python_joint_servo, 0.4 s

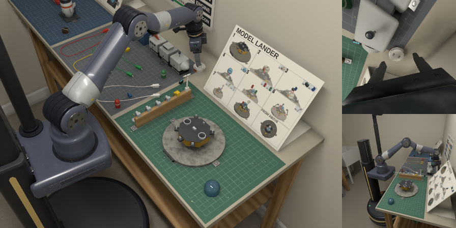R joints -17 64 40 -7 70 -125, 697 173 68, 14 -8 -99, 57 82 2, 76. Torso joints 475. Base. Camera -36 -890 1096, 33 59 -74, 87 -49 -1
arm.servo_j([-0.305, 1.112, 0.697, -0.126, 1.220, -2.189])
arm.gripper.move(0.076)
torso.move(0.475)
base.move(0.000, 0.000, 0.000)

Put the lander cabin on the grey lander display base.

arm.servo_j([-0.308, 1.118, 0.693, -0.134, 1.226, -2.229])
